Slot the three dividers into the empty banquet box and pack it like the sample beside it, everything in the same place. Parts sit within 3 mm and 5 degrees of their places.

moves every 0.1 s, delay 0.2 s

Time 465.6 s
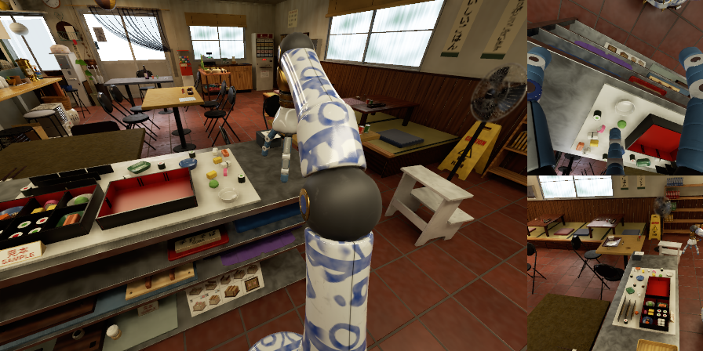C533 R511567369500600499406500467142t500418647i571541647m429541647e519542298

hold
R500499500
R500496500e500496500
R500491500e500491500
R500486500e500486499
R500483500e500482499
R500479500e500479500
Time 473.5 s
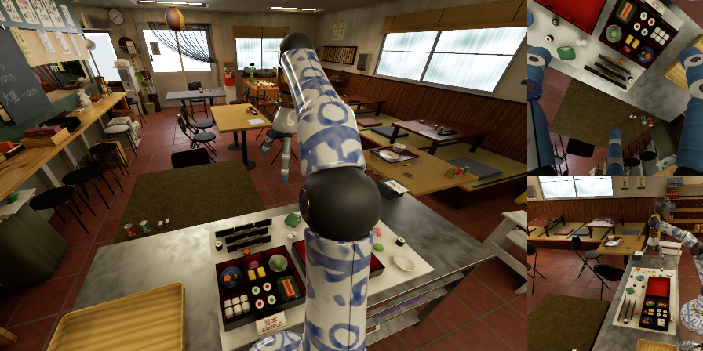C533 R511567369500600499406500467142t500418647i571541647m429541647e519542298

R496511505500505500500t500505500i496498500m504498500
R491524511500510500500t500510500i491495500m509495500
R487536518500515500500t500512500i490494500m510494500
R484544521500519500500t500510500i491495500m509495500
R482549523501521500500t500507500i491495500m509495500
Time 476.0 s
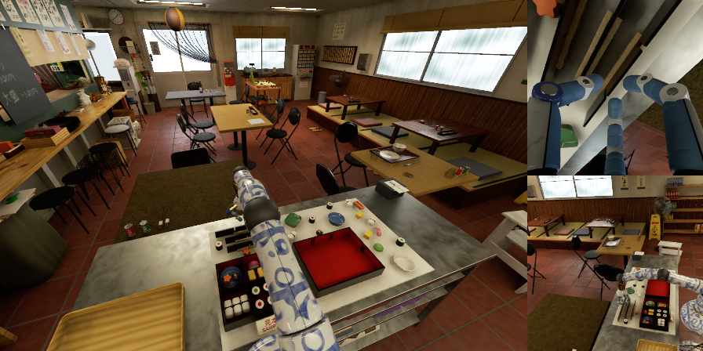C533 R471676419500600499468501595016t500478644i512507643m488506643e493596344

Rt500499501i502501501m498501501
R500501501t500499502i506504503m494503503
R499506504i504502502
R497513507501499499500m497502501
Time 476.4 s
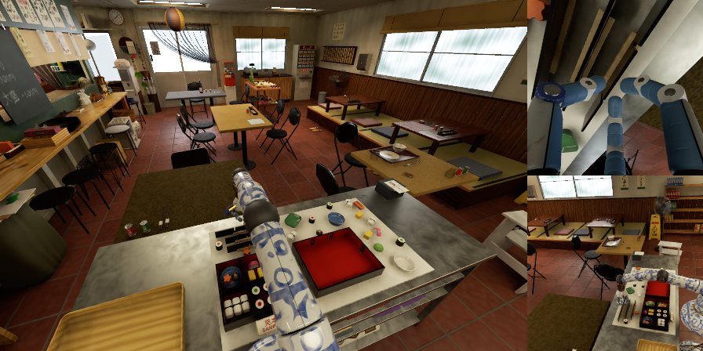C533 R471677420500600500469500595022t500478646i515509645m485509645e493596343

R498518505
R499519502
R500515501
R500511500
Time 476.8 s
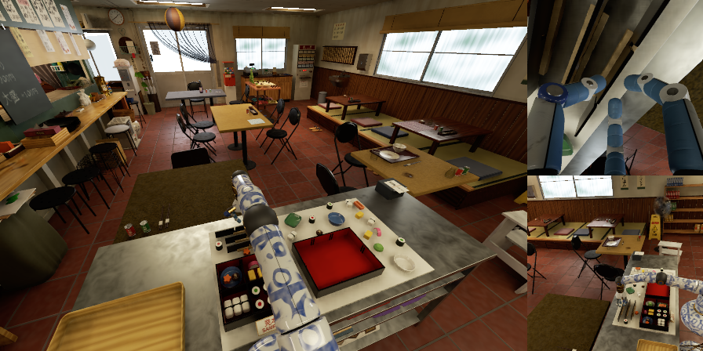C533 R470682422501600501468500595026t500479647i518510647m482510646e493602345

R500505500
hold
hold
Rt500503500i497499500m502499500
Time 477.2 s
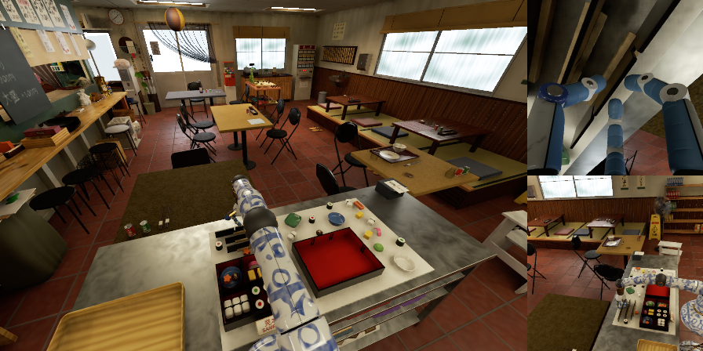C533 R470686422500600501468499595026t500479647i518510647m482511646e493604346

Rt500505500i495497500m504498500
Rt500505500
Rt500505500i495497500m504498500
Rt500505500i495497500m504497500
Rt500505500i495497500m504497500
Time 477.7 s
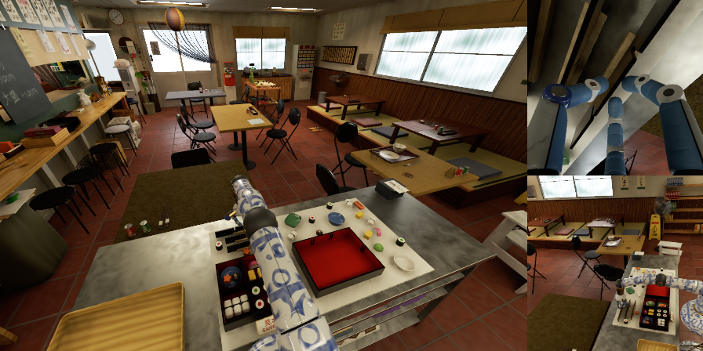C533 R470686422500600501468499595017t500484647i514508647m485509646e493604346

Rt500505500i495497500m504497500
Rt500500499i494497499m504498500
Rt500499499i494496499m501500500
Rt500505498i496497497m503498498
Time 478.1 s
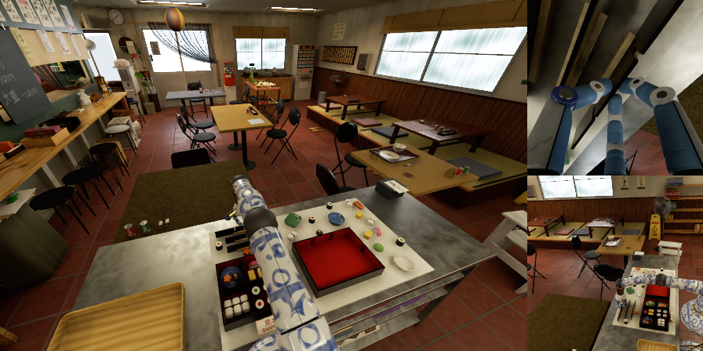C533 R470686422500600501468499595008t500488647i510506648m489507647e493604346

Rt500510496i492494494m508495495
Rt500514494i488492491m512493492
Ri487491491m512492492
R500500500m510493493
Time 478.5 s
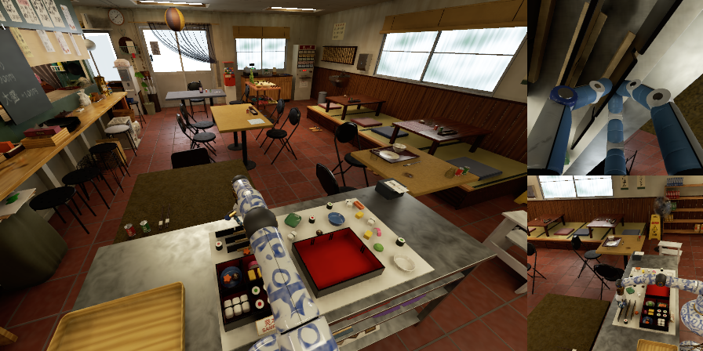C533 R470686422500600501468499595004t500489647i506505646m492506646e493604346

Rt500512494
Ri489490492
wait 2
R500489500
R502477499
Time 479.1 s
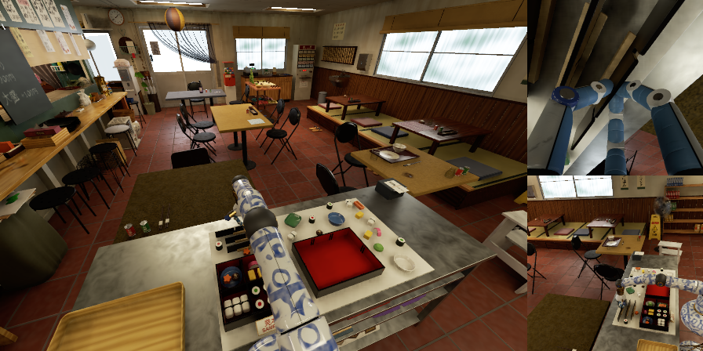C533 R470687422500600501468499595002t500489647i505505646m493505645e493604346

R510465496
R521460491
R537468483
R550482477499500499500
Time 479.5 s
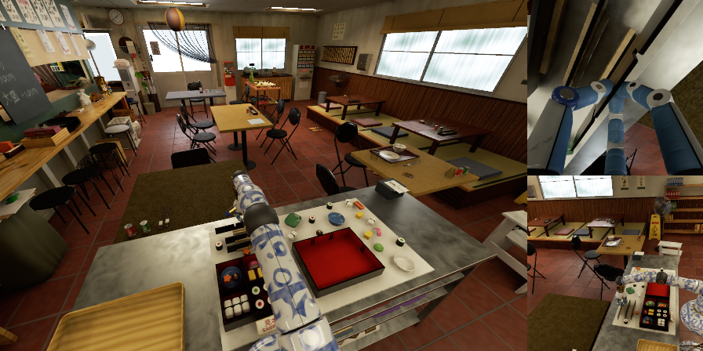C533 R473676421500600501468499595002t500489647i505505646m493505645e495592343

R557493474499500498500m509493495
R558498474500500498500
R559500474
R559500473e521476485
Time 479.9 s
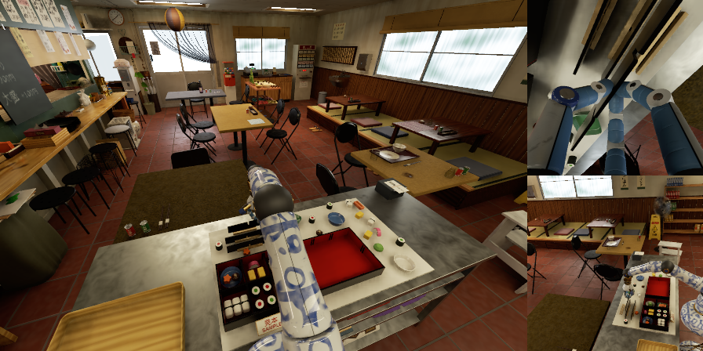C533 R494669411501600501468499595002t500489647i505505646m493505645e504572335

R559500473499500498500e520479486
R558499474e522482487
R558499474500500498500
R558500474500501498500
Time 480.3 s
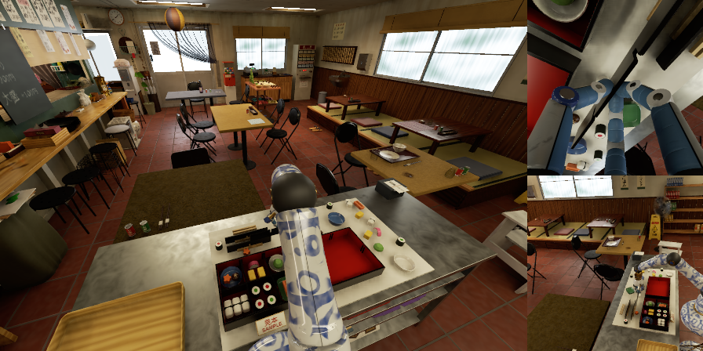C533 R519669400503600502468499595002t500489647i505505646m493505645e514563329

R558500474t500513493i490490492
R558500474499500498500
R557499475
R553499476500500498500
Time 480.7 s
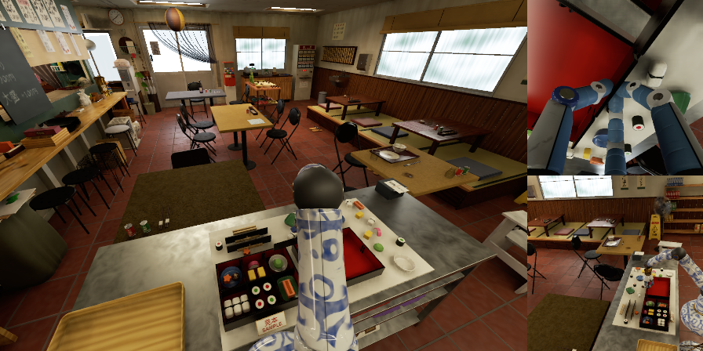C533 R541669391504600502469499595002t500489647i505505646m493505645e522559325

R543500480t500512494i488491492m510493493
R532500485
R517499492
R506499498
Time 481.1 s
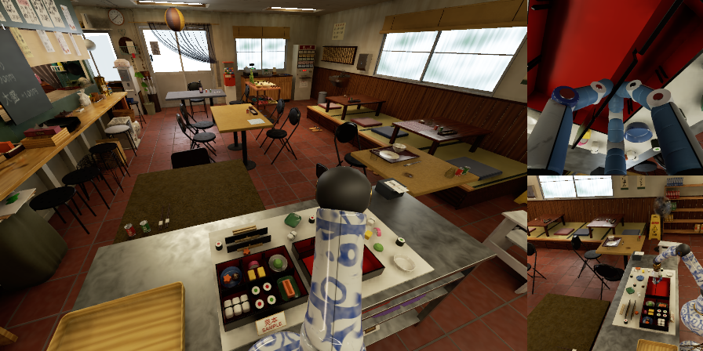C533 R563669381506600502468500595002t500489647i505505646m493505645e531556321

hold
hold
hold
R501499501497500499500
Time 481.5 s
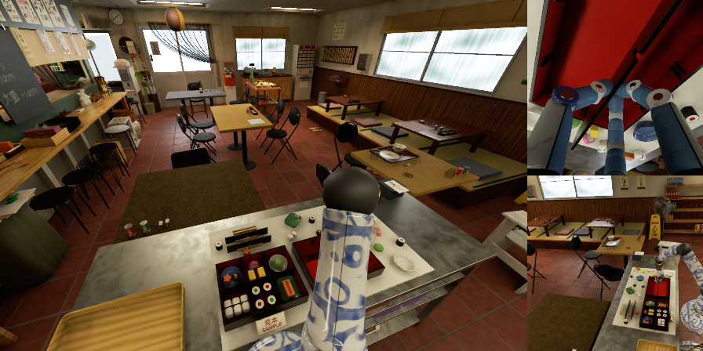C533 R568669379507600502468500595002t500489647i505505646m493505645e534556321

R503499503495501498500
R503501503496501498500
R502503501
R501504500
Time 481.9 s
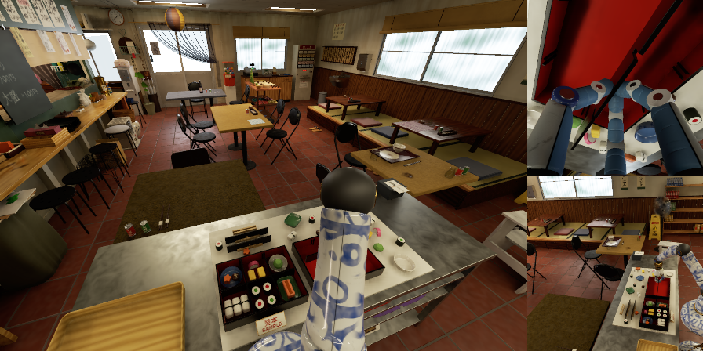C533 R569669379508600498469505595002t500489647i505505646m493505645e533558323

R500505500500500499500
R499506500
R499506500
R500505499
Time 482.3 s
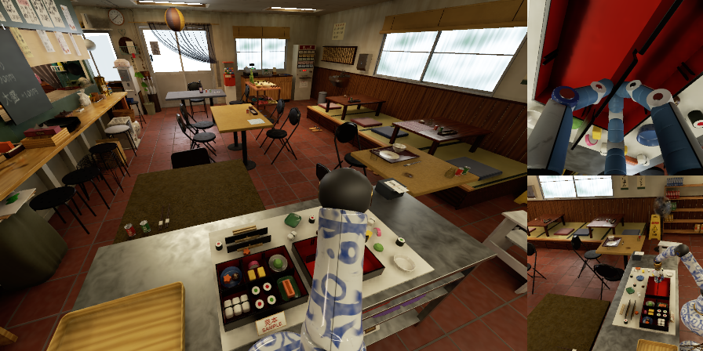C533 R569671379509600497469506595002t500489647i505505646m493505645e533559324

R500505499
R497504499
R496503499
R497502499500500501500
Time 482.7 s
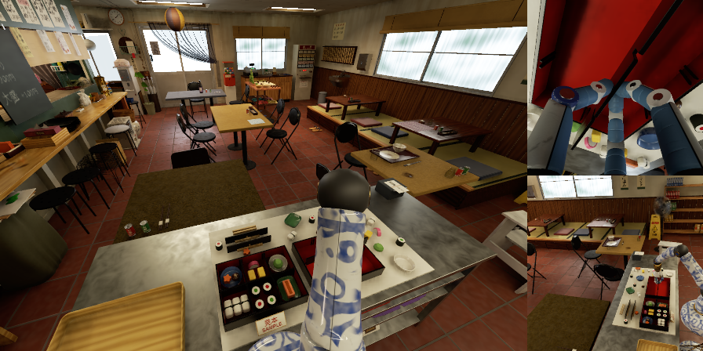C533 R569674379510599497469506595002t500489647i505505646m493505645e533560325

R500503500499500502500
R501505500499500503500
R501506501499500503500
R501505501499500503500
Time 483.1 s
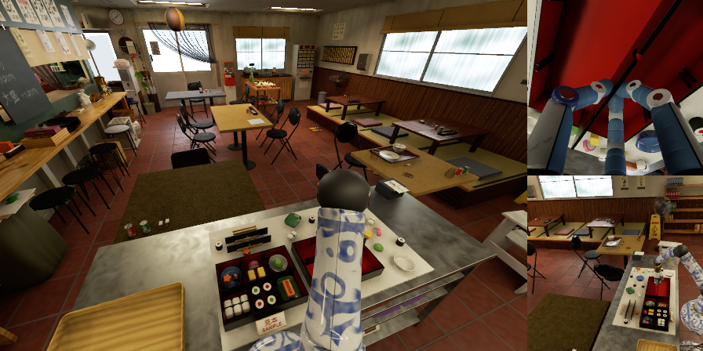C533 R568675379508600496469506595002t500489647i505505646m493505645e533560326

R501505500
R502505500500500502500
R502505500500500502500
R502506500
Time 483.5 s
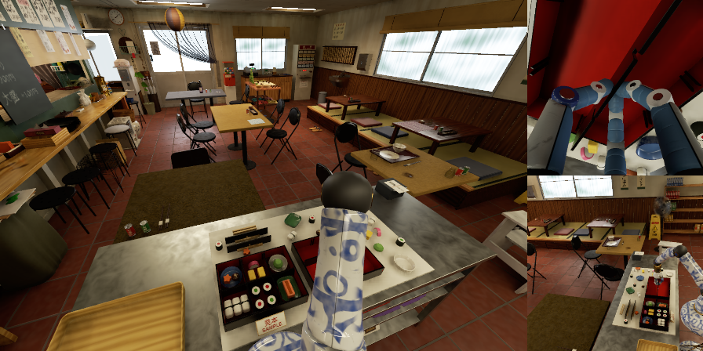C533 R568677379504600495469506595002t500489647i505505646m493505645e536563327

R501506500500500501500
R500505500
R500505500
R500505500
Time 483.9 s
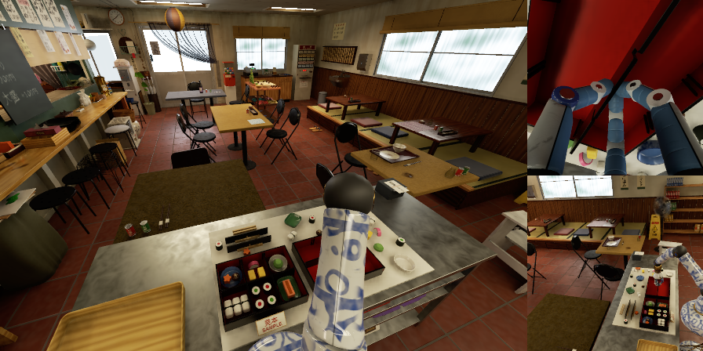C533 R569680379502600495469506595002t500489647i505505646m493505645e538564328

R500506500
R500506500
R500505500
R500505500
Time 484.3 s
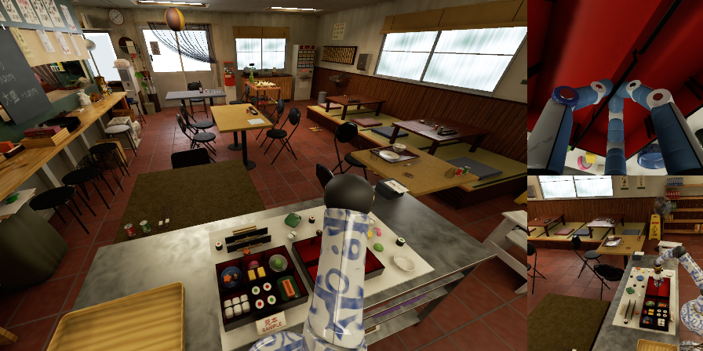C533 R569682379502600495469506595002t500489647i505505646m493505645e538565329

R500505500
R500504500t500506497i494495496m505496497
Rt500501500i499500500m501500500
Rt500499500i501500500m499500500
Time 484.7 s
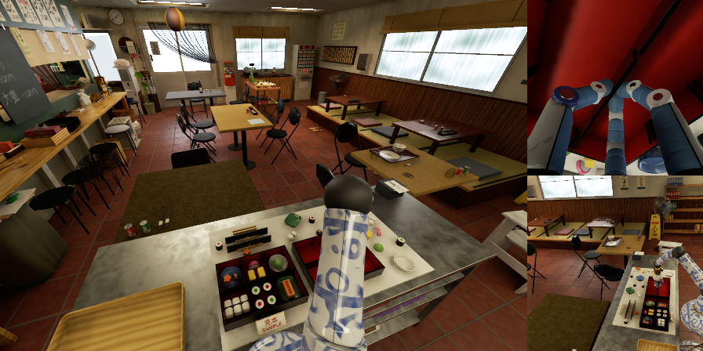C533 R569685379502600495469505595002t500489647i505505646m493505645e539566330

Rt500499500i501501500m499501500
Rt500498499i502501499m498501499
Rt500498499i503501499m498501499
Rt500493499i510504500m493503500
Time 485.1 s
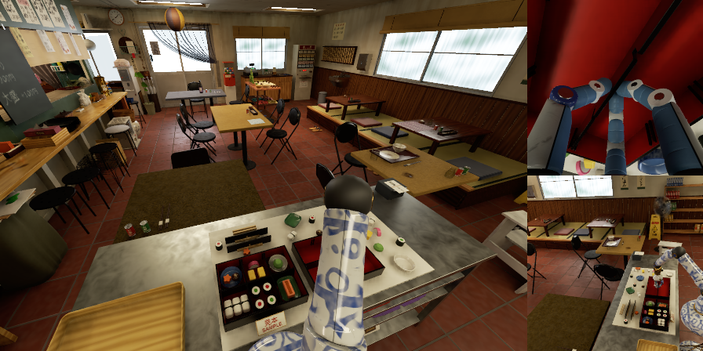C533 R569685379502600495469505595006t500487647i507507646m492507645e539567330

Rt500494500m494502502
Rt500496500i507502501m494502502
hold
hold
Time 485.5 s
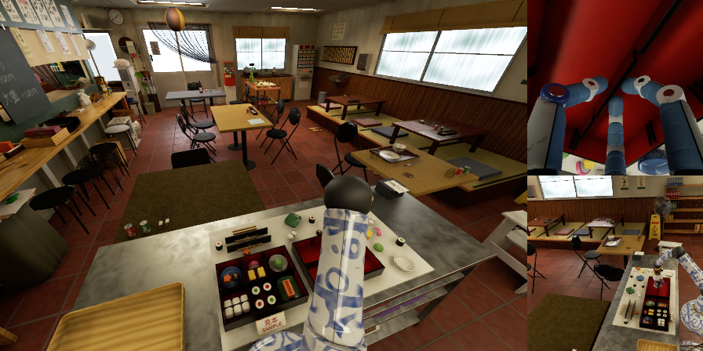C533 R569685379502600495469505595019t500481646i515510646m486509646e539567330

hold
R498487500
R493475501
R474475504
R454484507t500498500i502501500m498501500
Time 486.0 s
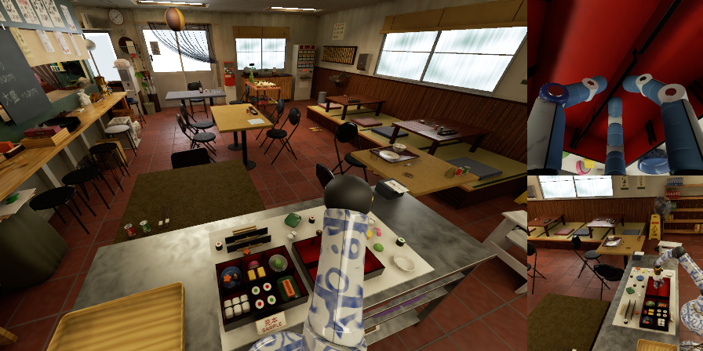C533 R568682379502600495469505595022t500481646i516509646m484509647e537564328

R443493509500500500500
R440498509501500501500t500499500m498501500
R439501509501500501500
R439501509
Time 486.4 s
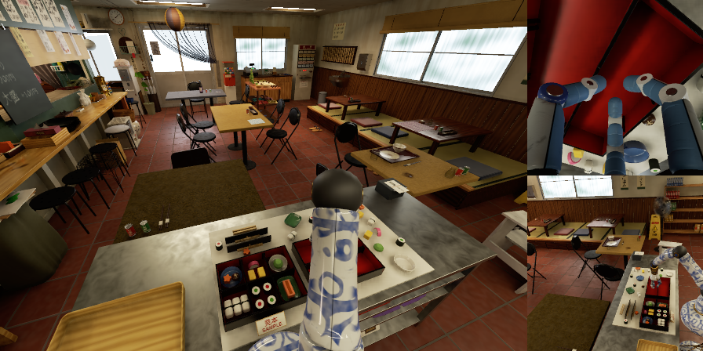C533 R549676382503600495469505595025t500479646i518510646m483510647e526560326

R439501509501500501500
R440501509
R440501509501500501500
R439501509501500501500
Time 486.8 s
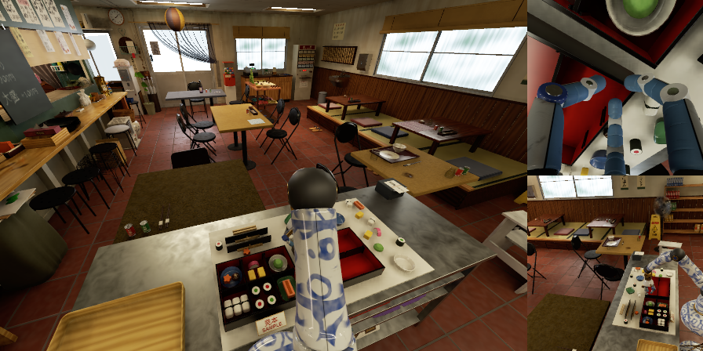C533 R523676386502600497469504595026t500479646i518510646m482511647e514560327

R440501509
R441501509501500501500
R442501509502500501500
R445501509
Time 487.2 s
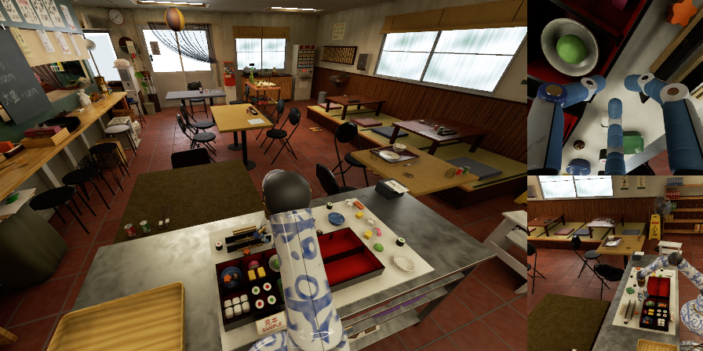C533 R500677389501600498469503595026t500479646i518510646m482511647e505563327

R455501507
R467501505
R483500503
hold
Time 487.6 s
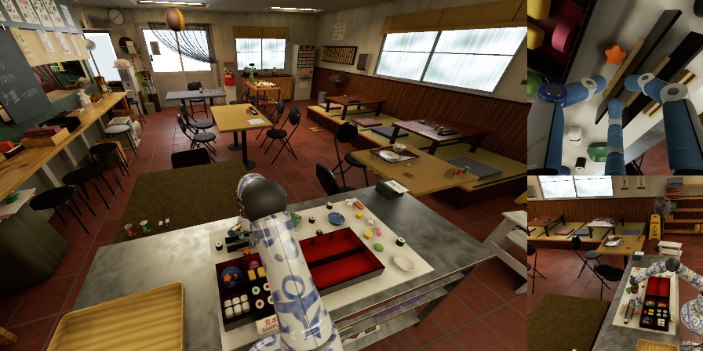C533 R475677393501600499469501595026t500479646i518510646m482511647e493569328

R500499500
hold
hold
hold
